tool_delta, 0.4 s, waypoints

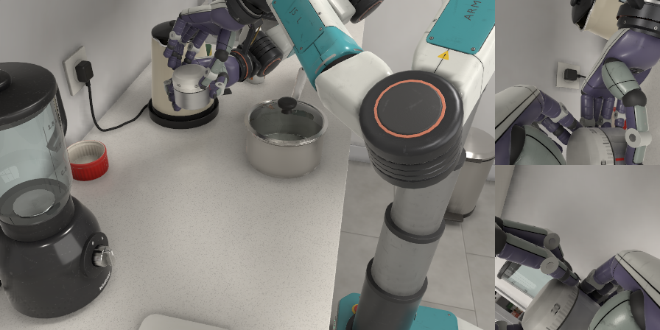R -90 412 725, -8 0 -100, -100 0 8, 56, tips 15 14 122, 21 84 123, 4 85 123, -12 81 120, -28 82 106. L -88 373 721, -43 84 -32, 60 0 -80, 53, tips 16 -14 123, 21 -83 123, 3 -81 123, -12 -74 120, -27 -76 107. Camera 1564, 1 62 78, 100 -1 0

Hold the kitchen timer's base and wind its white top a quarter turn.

R500500500500500500485t505543484i499470496m500481496r500496500l500496501 L500503500527501544485t501471492i499524497m502511498r500500500l500500500
